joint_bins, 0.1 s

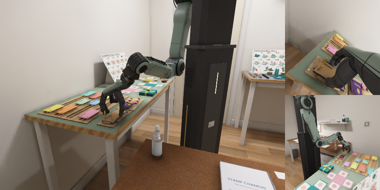R joints -114 9 96 -36 -93 69, -15 498 38, 0 0 -100, 78 63 0, 59, tips 20 17 149, 31 95 150, 8 95 150, -13 48 77. Torso joints 695. Base. Camera -705 721 342, 84 -46 -30, -49 -87 -1

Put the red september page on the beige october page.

129 129 135 128 122 123 131 128 128 128 128 128 128 128 128 128 128 128 129 128 128 128 128
